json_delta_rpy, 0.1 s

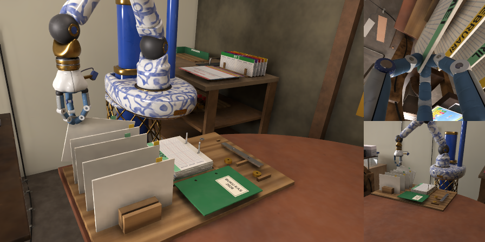R 295 -377 201, 1 0 -100, 100 0 1, 0, tips 0 -11 146, 6 4 145, -4 4 145. Base. Camera 1072 -516 524, -77 51 -39, 53 84 6

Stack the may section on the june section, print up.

{"arm": {"position": {"x": -0.4, "y": 13.8, "z": 18.9}, "rotation": {"roll": 2.0, "pitch": 0.0, "yaw": 0.0}, "grip": 0.01, "thumb": {"thumb_x": 0.0, "thumb_y": -0.9, "thumb_z": 0.9}, "index": {"index_x": 1.7, "index_y": 1.2, "index_z": 1.9}}}
